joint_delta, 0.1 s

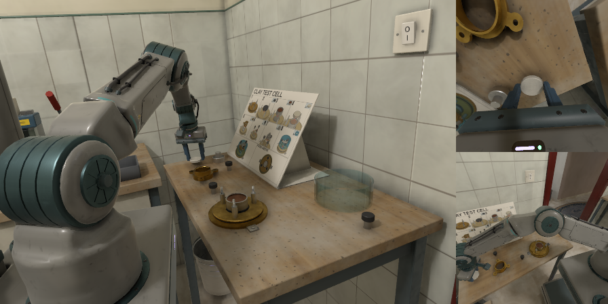R joints -66 65 23 55 -27 51 17, 247 706 33, 7 20 -98, -95 31 -1, 47. Torso joints 548. Base. Camera 225 -374 372, 13 95 -30, 98 -17 -9

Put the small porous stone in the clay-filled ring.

R540417499644502445511493 B500500500
